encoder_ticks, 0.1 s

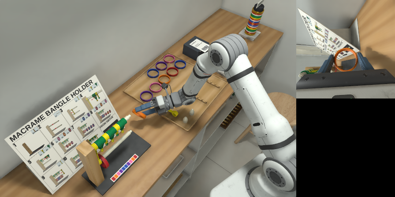R joints 1 51 112 -74 -68 -90, 620 188 101, 37 88 -29, 15 -37 -92, 68. Torso joints 518. Base. Camera 15 547 1015, 54 -36 -76, -56 -83 0
2060,2628,3327,1208,1280,1025,68,518,0,0,2048

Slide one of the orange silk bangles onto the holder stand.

2027,2629,3392,1289,1223,1049,58,518,0,0,2048
